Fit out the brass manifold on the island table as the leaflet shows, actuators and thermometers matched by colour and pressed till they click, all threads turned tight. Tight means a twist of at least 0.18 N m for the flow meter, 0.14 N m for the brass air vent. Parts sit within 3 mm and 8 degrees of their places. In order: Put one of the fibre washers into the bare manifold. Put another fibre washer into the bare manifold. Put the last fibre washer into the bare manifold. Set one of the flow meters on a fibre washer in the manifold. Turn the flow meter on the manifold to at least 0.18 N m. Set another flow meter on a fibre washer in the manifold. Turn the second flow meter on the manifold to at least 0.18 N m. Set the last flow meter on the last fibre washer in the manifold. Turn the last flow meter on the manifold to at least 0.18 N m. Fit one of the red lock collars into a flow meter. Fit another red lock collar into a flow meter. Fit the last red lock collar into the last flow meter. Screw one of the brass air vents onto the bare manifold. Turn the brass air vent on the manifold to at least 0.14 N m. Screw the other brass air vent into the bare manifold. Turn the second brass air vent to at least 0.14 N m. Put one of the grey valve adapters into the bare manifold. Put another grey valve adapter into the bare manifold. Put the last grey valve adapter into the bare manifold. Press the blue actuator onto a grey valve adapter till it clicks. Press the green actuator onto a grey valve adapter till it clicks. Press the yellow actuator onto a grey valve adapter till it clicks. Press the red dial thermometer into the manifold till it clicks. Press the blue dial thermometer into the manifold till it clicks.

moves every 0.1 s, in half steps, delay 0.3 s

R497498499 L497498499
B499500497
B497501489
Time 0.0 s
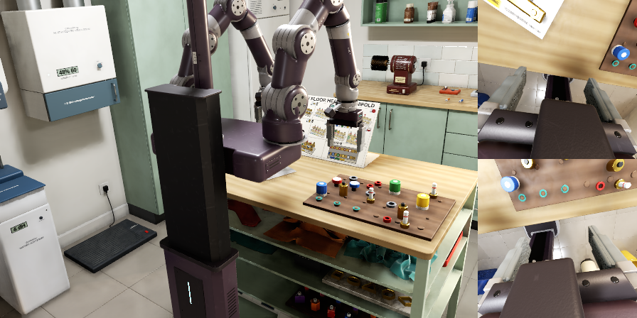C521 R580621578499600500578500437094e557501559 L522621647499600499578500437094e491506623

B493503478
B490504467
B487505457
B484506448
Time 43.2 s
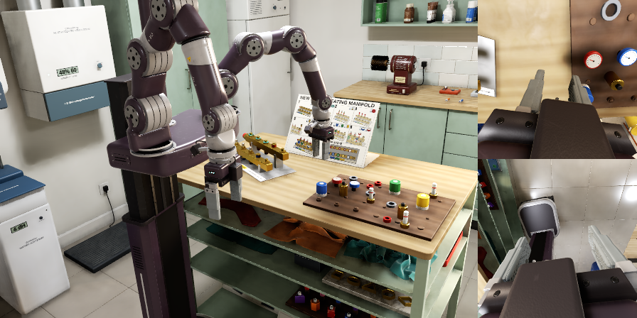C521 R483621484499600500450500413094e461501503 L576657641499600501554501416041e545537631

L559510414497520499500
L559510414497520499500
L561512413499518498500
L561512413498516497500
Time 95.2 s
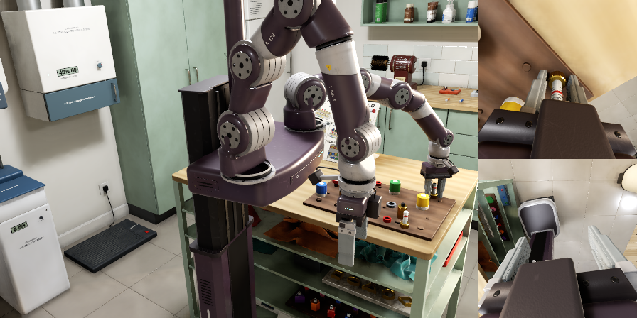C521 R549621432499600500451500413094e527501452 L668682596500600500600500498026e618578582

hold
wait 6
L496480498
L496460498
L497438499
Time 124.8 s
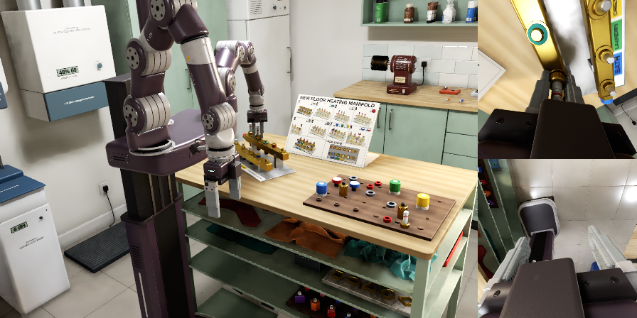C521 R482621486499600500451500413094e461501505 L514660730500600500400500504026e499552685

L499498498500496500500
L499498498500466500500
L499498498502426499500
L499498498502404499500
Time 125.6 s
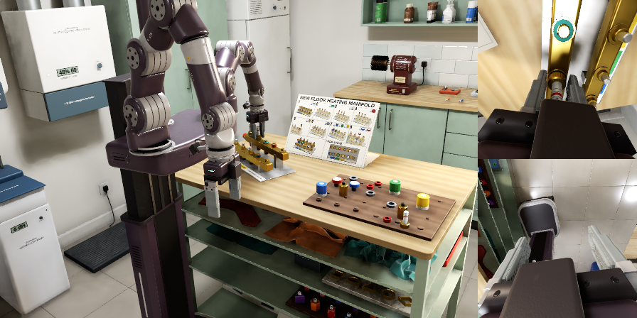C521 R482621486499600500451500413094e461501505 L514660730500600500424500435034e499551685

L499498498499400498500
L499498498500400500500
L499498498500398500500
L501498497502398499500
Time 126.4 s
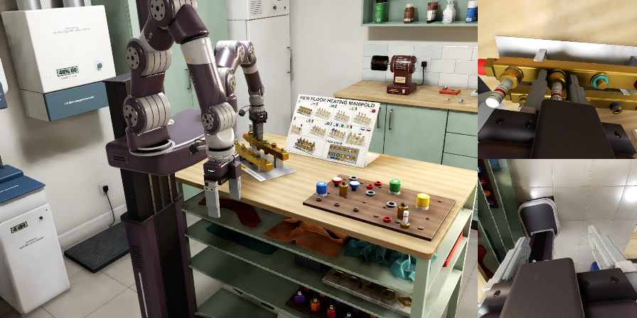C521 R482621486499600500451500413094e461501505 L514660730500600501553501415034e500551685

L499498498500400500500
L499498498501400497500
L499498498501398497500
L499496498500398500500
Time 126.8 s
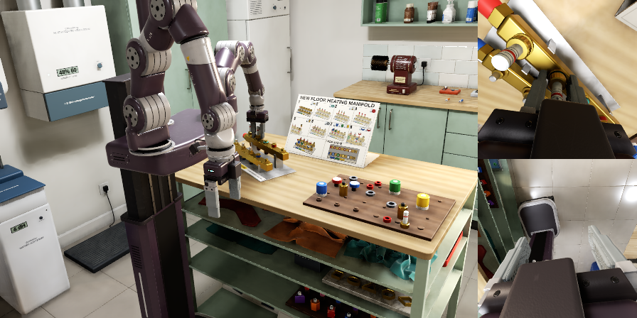C521 R482621486499600500451500413094e461501505 L514660730499600500597501476034e500552685

L499498498500400500500
L499498498502400499500
L499498498501402497500
L499498498499434498500
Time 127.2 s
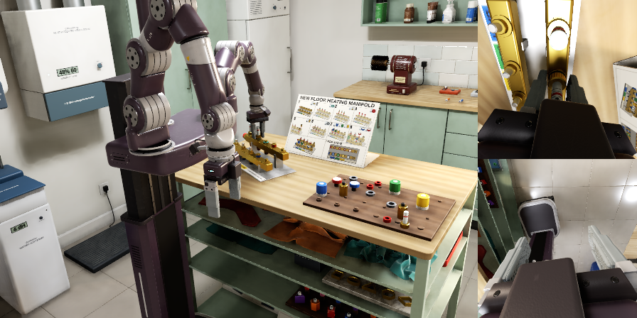C521 R482621486499600500451500413094e461501505 L514660730500600500582500557034e500552685

L499498498500474500500
hold
L501498497500500500466
hold
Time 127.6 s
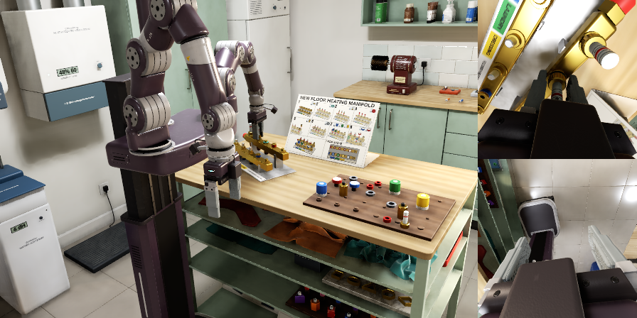C521 R482621486499600500451500413094e461501505 L514660730500600500553500585034e499552685

L499498498
hold
L499498498500502500500
L499498498500530500500
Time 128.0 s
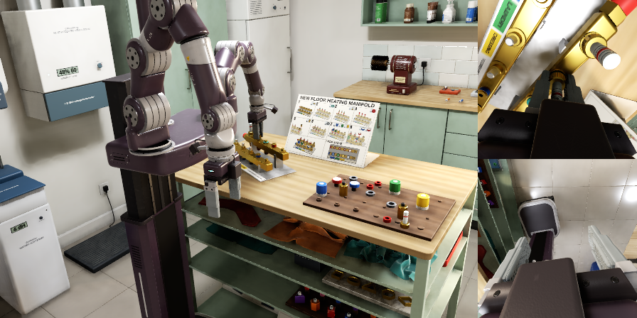C521 R482621486499600500451500413094e461501505 L514660730500600500553500585026e500552685

L499498498500566500500
L499498498500586500500
L499498498500590500500
L499498498501588502500
L499498498501588502500
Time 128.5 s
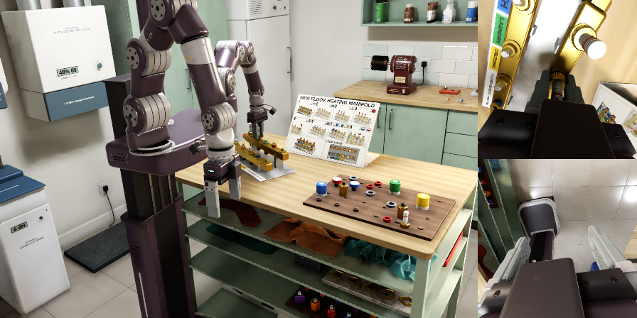C521 R482621486499600500451500413094e461501505 L514660730500600500583500556026e499552685

L499498498501590502500
L499498498501590502500
L499498498501590502500
L499498498501588502500
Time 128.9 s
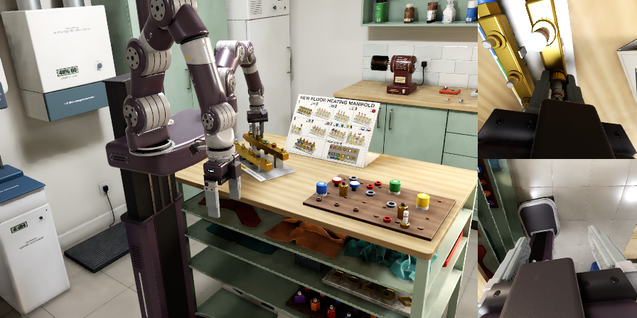C521 R482621486499600500451500413094e461501505 L514660730500600500600500493026e499552685

L499498498501576502500
L499498498501560502500
L499498498501552502500
L499498498501548502500
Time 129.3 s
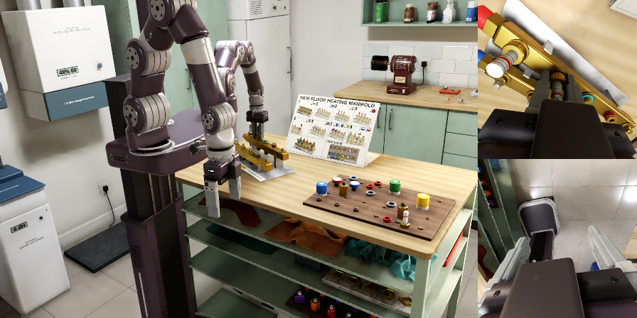C521 R482621486499600500451500413094e461501505 L514660730501600500573499432026e499552685

L499498498500534500500
hold
hold
L499498498500514500500
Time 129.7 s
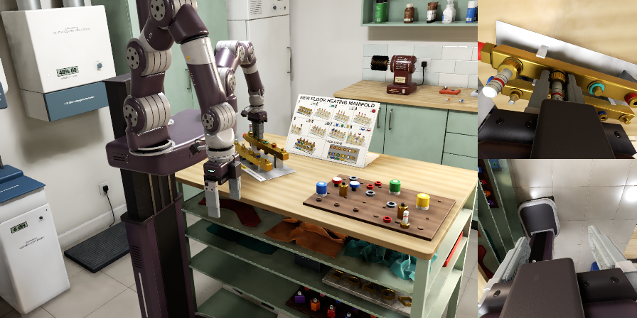C521 R482621486499600500451500413094e461501505 L514660730500600500552500415027e499552685

L499498498501526502500
L499498498501520502500
L499498498500508500500
hold
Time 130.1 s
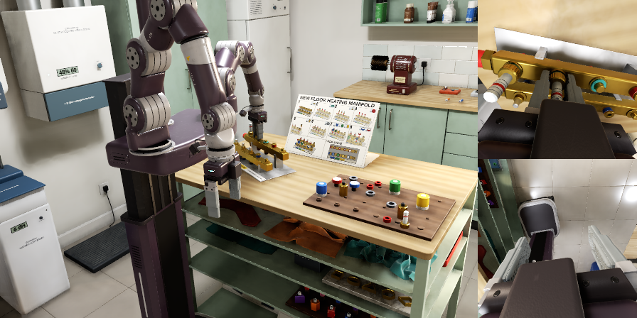C521 R482621486499600500451500413094e461501505 L514660730500600500541500409026e500552685

hold
L499498498500514500500
L499498498500526500500
L499498498500522500500
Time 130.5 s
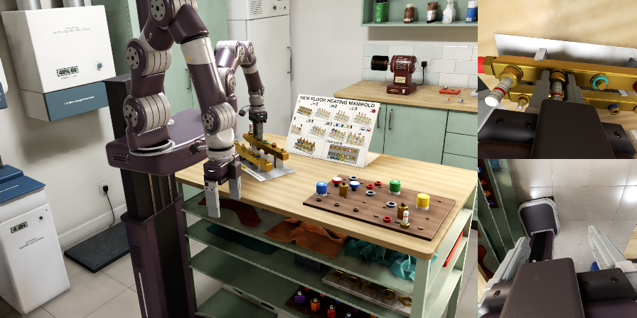C521 R482621486499600500451500413094e461501505 L514660730500600500540500408026e500552685

hold
hold
L500498500502502499513
hold
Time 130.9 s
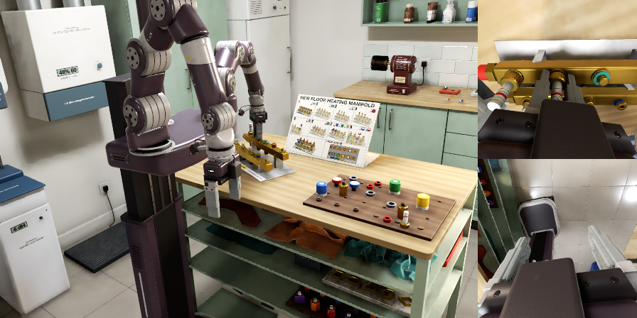C521 R482621486499600500451500413094e461501505 L514660730500600499528500404026e499552685

hold
hold
hold
L498496497
hold
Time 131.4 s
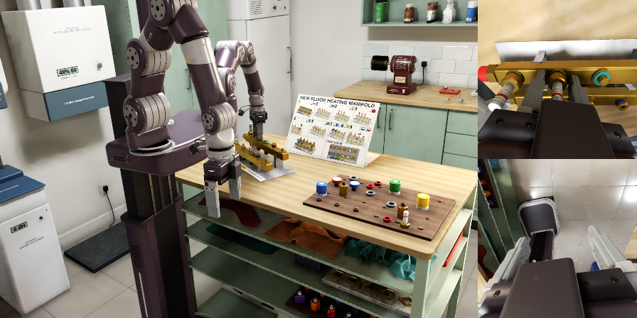C521 R482621486499600500451500413094e461501505 L514660730500600500527500404039e499552685

hold
hold
L499480498
L501458497
L501436497
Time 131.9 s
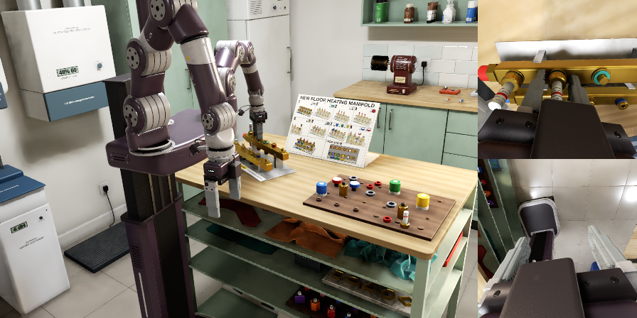C521 R482621486499600500451500413094e461501505 L514660730500600500527500404039e499551685

L499422498
L499430498
L499448498
L499474498498500501500
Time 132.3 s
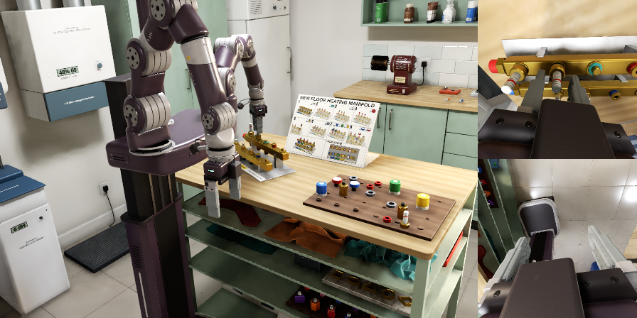C521 R482621486499600500451500413094e461501505 L514646730500600501527501404039e499542682

hold
L499498498
hold
hold
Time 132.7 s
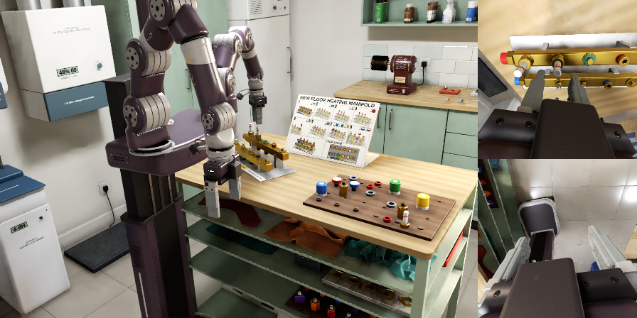C521 R482621486499600500451500413094e461501505 L514642730500600500527500404039e498537681

hold
hold
L498498497
hold
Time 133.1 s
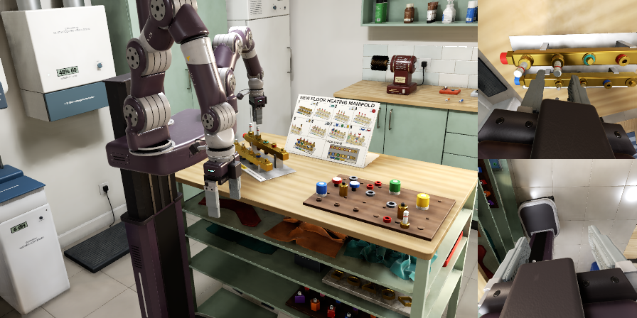C521 R482621486499600500451500413094e461501505 L514641730500600500527500404039e498537681

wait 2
B504499500
B516497500
L502498496 B531494501
B543492501
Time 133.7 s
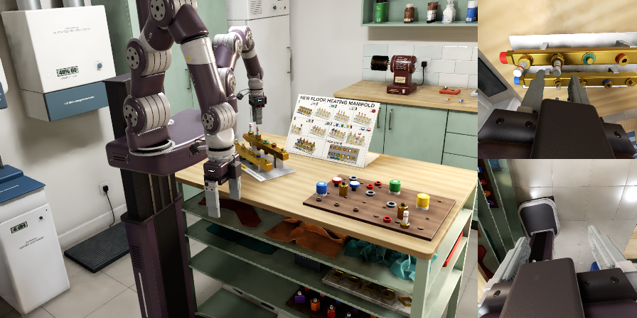C521 R483621486500600500451500413094e461501505 L514641730500600500527500404039e499537680

B550491500
B551491500
B544492501
B531494501
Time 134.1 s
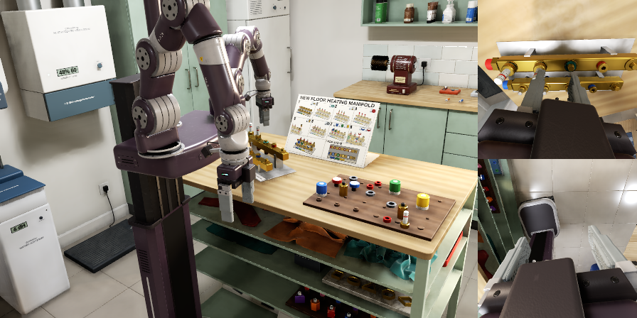C521 R496621475499600500451500413094e475501493 L527641718500600500527500404039e512537669

B515497500
hold
hold
hold
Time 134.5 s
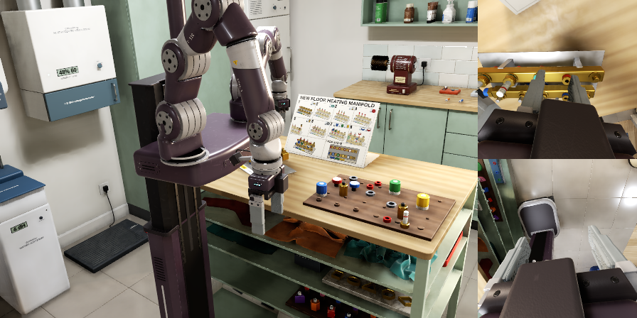C521 R508622465499600501452500412094e485500485 L539641709500600500528500404039e522537661

hold
hold
hold
hold
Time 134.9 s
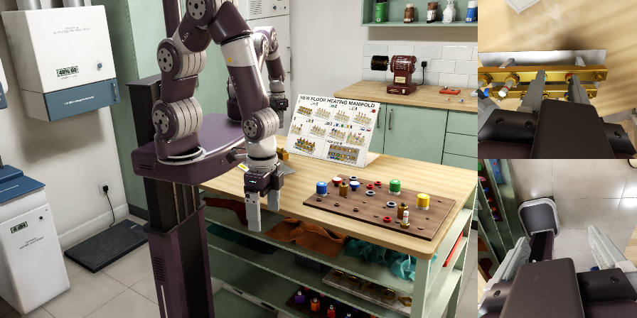C521 R507621467500600500452500412094e485501485 L537642710500600500528500404039e522537661

hold
hold
L509500480500498500500
L522504456500496500500
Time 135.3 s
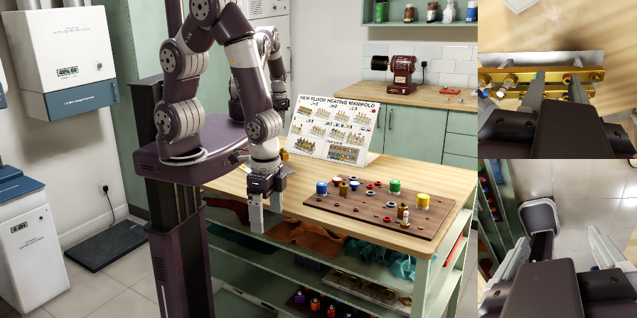C521 R507621466499600500452500413094e485501485 L538641710500600500528500404039e522537661

L536506433500492500500
L544508416500486500503
L548510407500484500500
L547512405499482498500
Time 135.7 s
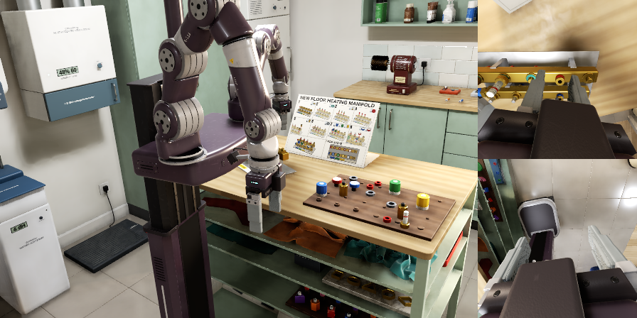C521 R507621466499600500452500413094e485501485 L542643702500600500531500405039e525534657

L550512406499480498500
L550510406499480498500
L550510406499480498500
L549510404499478498500
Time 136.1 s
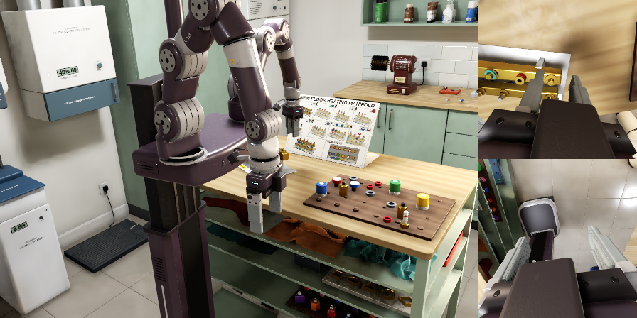C521 R507621466499600500452500413094e485501485 L553645682500600500544501410042e533530649

L550512403497478499500
L550512403497476499500
L549512404499476498500
L549510404499476498500
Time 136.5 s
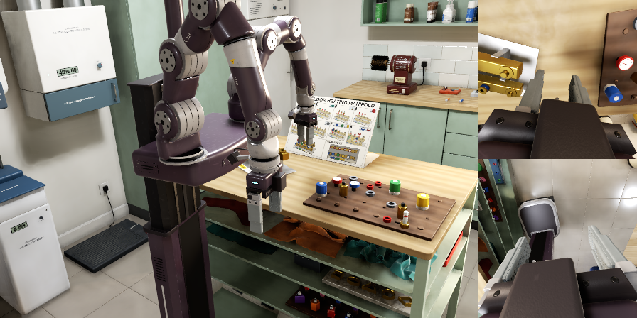C521 R507621466499600500452500413094e485501485 L563648661499600501557501418042e543528638

L550510403498474497500
L550512403498474497500
L549512404497474499500
L549512404497474499500
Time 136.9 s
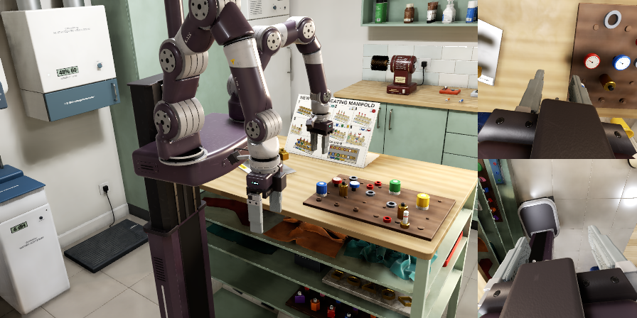C521 R507621466499600500452500413094e485501485 L576651639500600501573501432042e552529626

L550510406498476497500
L550510406498476497500
L549510404497474499500
L550510403497474499500
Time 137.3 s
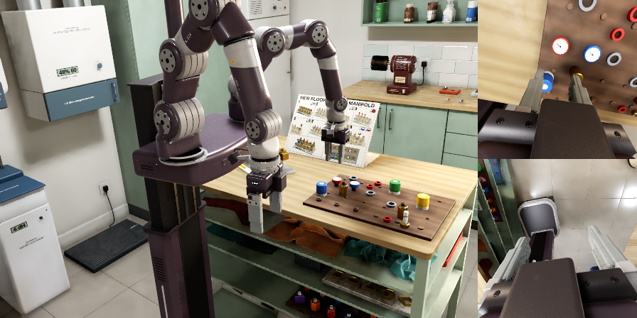C521 R507621466499600500452500413094e485501485 L586654618500600501585501447042e560531613

L550510403498476497500
L550510403498476497500
L549510404497476499500
L549512404497478499500
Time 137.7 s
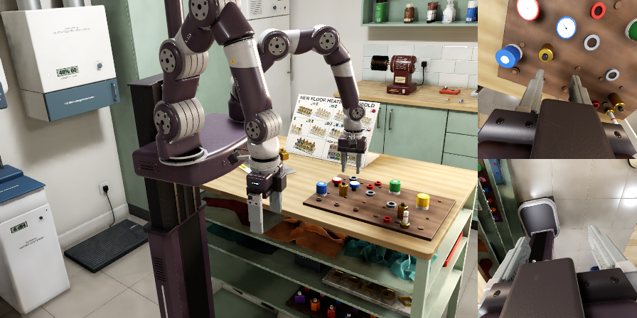C521 R507621466499600500452500413094e485501485 L596656600500600501592501462042e566536598

L550512406499480498500
L550510406499480498500
L550510406496480498500
L550512406496480498500
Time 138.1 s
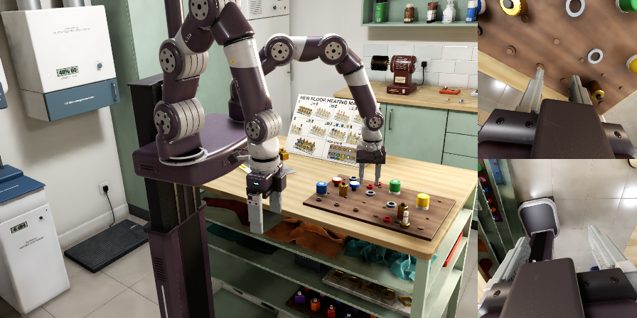C521 R507621466499600500452500413094e485501485 L608660578499600501598501480042e570543585

L548516407499484498500
L546518410499486498500
L535522431498490497500
L523522457498494497500
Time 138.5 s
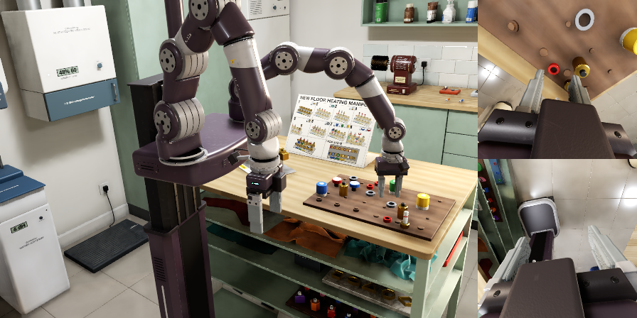C521 R507621466499600500452500413094e485501485 L617663560499600501600501492042e573553573

L512514481499496498500
hold
L500498500
hold
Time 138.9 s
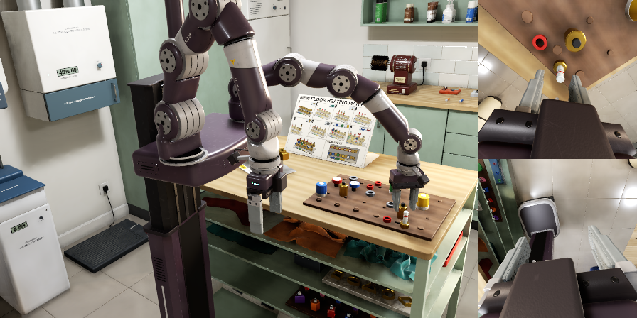C521 R507621466499600501452500412094e485501485 L623667549500600501600500498042e574563567

hold
hold
L499500503
L499500506
hold
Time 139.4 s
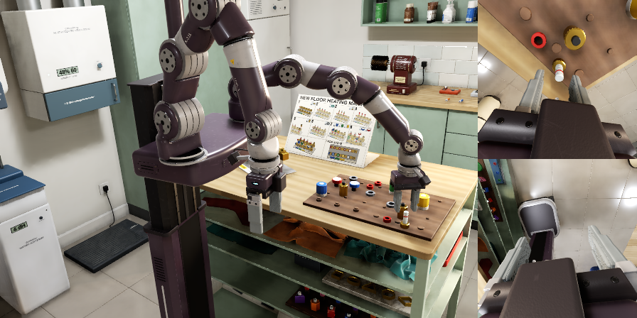C521 R507621466499600501452500413094e485501485 L623667549500600501600500498042e574563567

hold
hold
L502512499
L503528498498500501500
L503540498
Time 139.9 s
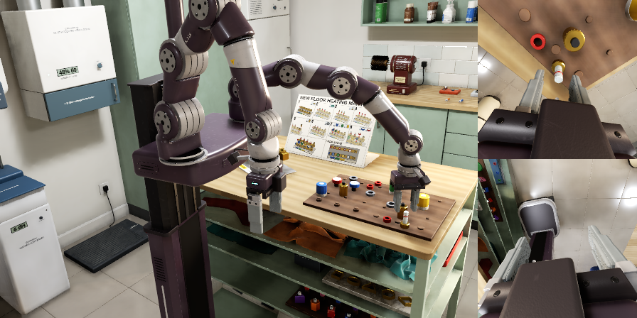C521 R507621466499600501452500413094e485501485 L623667550500600501600500498042e574563567

L502546499
L497544499
L497534499
L497524499
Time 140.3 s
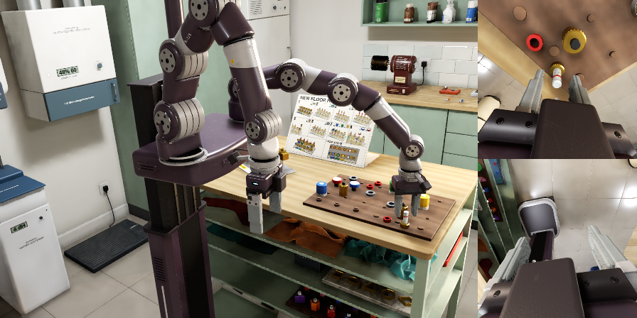C521 R507621466499600501452500413094e485501485 L624676549499600500600501498042e575573567

L498514501
L498506501
hold
hold
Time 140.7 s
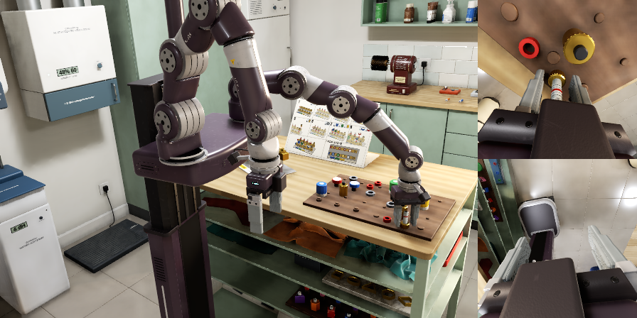C521 R507621466499600501452500413094e485501485 L624682549499600500600501498042e574579568

L498498501499500498460
L498498501500500500460
L498498501500500500472
hold
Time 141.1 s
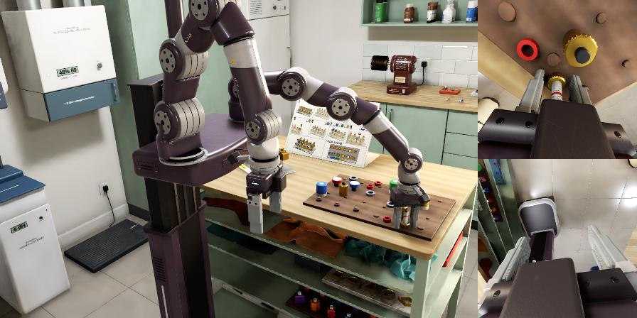C521 R507621466499600501452500413094e485501485 L624682549500600500600500498028e574579568

hold
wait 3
L496496500
hold
hold
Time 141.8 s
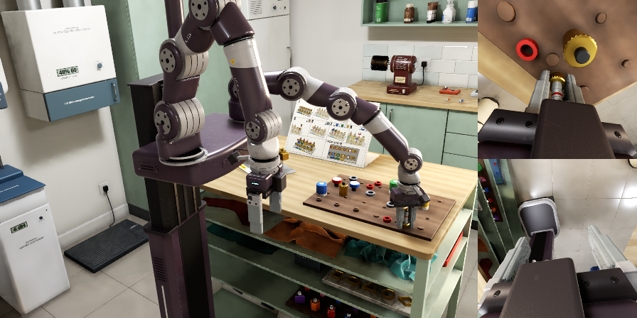C521 R507621466499600501452500413094e485501485 L624682549500600500600500498026e574580568

hold
L498482501
L498466501
L498446501
L497438502
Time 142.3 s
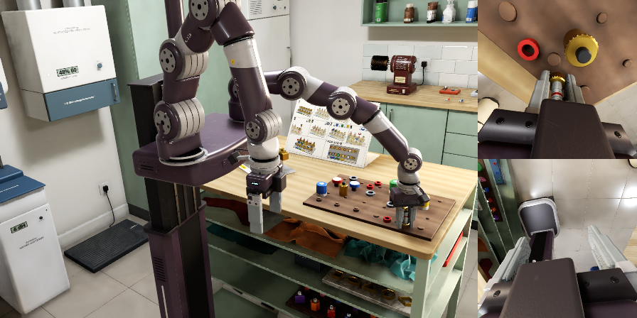C521 R507621466499600501452500413094e485501485 L623682549500600500600500498026e574578567

L498442501
L496458500
L497476499
hold
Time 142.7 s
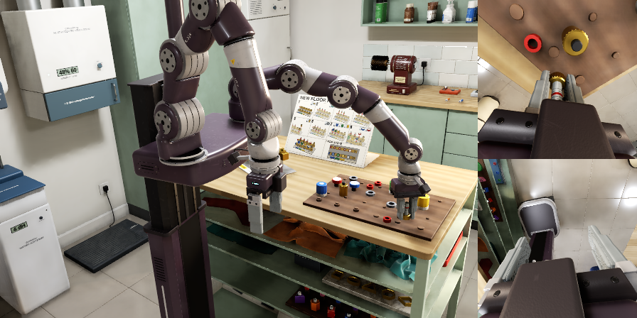C521 R507621466499600501452500413094e485501485 L624670549500600499600500498026e574566568

hold
hold
B499500500
B491502500
